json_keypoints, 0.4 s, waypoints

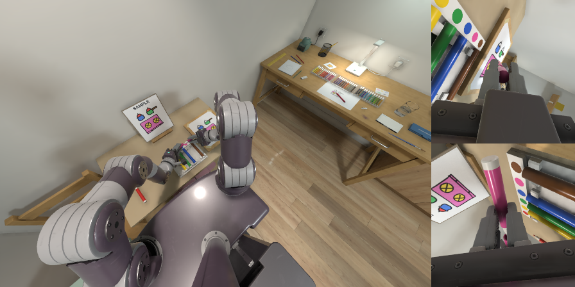R 433 -228 87, 66 54 -52, -67 11 -73, 15. L 426 -139 110, 56 -73 -39, 34 -23 91, 16. Base. Camera -8 -45 857, 36 -32 -88, -66 -75 0
{"right": {"points": [353.8, -293.2, 149.0, 444.8, -229.9, 99.8, 421.1, -225.9, 73.8]}, "left": {"points": [359.4, -50.7, 157.2, 432.4, -142.7, 126.7, 420.3, -134.5, 93.9]}, "base": [0.0, 0.0, 0.000]}

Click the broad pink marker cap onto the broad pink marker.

{"right": {"points": [353.8, -293.7, 148.9, 439.8, -229.6, 94.2, 426.2, -227.3, 79.3]}, "left": {"points": [361.0, -64.3, 152.2, 431.3, -154.4, 114.4, 424.6, -149.7, 96.1]}, "base": [0.0, -0.2, 0.000]}
